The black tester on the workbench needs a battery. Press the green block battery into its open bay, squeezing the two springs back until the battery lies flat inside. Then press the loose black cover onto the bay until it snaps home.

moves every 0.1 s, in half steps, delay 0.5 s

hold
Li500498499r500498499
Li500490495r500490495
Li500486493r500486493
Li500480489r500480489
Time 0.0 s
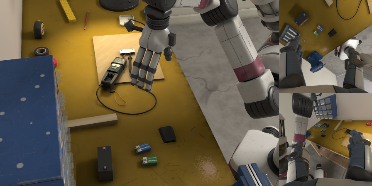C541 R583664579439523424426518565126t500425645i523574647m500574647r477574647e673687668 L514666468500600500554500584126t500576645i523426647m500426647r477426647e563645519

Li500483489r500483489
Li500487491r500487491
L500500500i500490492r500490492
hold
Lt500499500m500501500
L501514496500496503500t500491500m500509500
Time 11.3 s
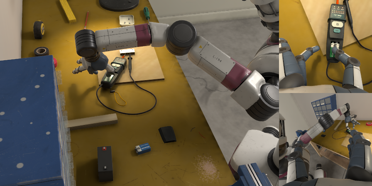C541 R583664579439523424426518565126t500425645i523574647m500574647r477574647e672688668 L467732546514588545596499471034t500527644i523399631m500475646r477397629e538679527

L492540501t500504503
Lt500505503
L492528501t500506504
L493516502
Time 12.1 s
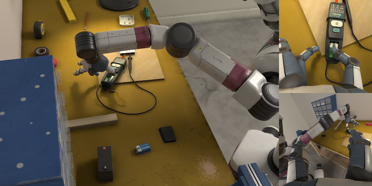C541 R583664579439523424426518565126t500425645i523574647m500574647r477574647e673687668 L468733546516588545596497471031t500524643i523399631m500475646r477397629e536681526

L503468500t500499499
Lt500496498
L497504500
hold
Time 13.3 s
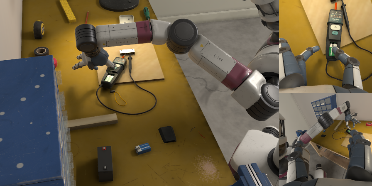C541 R583664579439523424426518565126t500425645i523574647m500574647r477574647e673687668 L467727546514588545596500471034t500527645i523399631m500475646r477397629e538677526

L500500500
R505490497502500501500e524468489 L502486497e504468475
R509470495e552426473 L504464495502500501500e508428435
R512450492502500504500e564402461 L505442497e508418409
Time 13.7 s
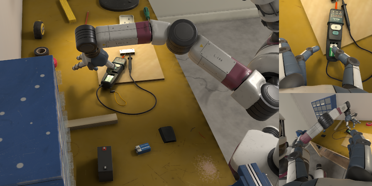C541 R583664579439523424426518565126t500425645i523574647m500574647r477574647e673687668 L467727547514588545596500471034t500527645i523399631m500475646r477397629e538677527

R507452495e555404459 L504446498e500444410
R492472507500502497500e541416464 L496476505e489482427
R482492514497502495500e529432470 L489502507498500499500e482508445
R487502507498500496500e516458480 L493512502498500499500e485516468
R493506505
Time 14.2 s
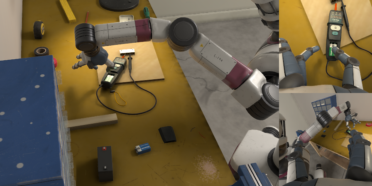C541 R583661579439523424426517565126t500425645i523574647m500574647r477574647e678680666 L467724546514588545596500471034t500527645i523399631m500475646r477397629e539670520

hold
R502498501
hold
L513498487497506500500t500508499m500492500
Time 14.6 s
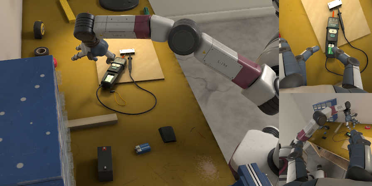C541 R583653579439523424426517565126t500425645i523574647m500574647r477574647e687662658 L467716546514588545596500471034t500527645i523399631m500475646r477397629e537664504

L528496471494514501500t500516499m500483500
L548492449492522504500t500519500m500480500
L563498430488528506500t500515500
L571506421485530506500
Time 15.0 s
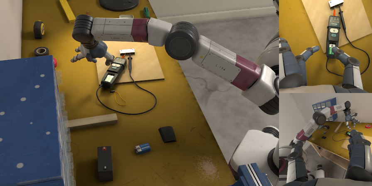C541 R583654580439523424426518565126t500425645i523574647m500574647r477574647e688660657 L467718547514588545596500471034t500527645i523399631m500475646r477397629e536665503

L572506419485532506500
L575500419487534507500
L576498417487534507500e559438483
L576500417485534509500e566442494
